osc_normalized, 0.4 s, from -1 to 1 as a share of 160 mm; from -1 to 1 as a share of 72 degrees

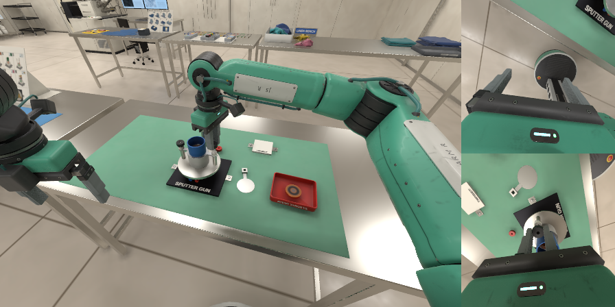R 566 38 154, -1 -1 -100, -85 52 0, 23. L 347 299 207, 0 0 -100, 0 -100 0, 110. Camera 138 -1 503, 74 -2 -68, -3 -100 0

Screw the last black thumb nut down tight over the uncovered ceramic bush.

[-0.005, 0.002, -0.043, 0.000, 0.000, 0.000, 1.00, 0.000, 0.000, 0.000, 0.000, 0.000, 0.000, -1.00]
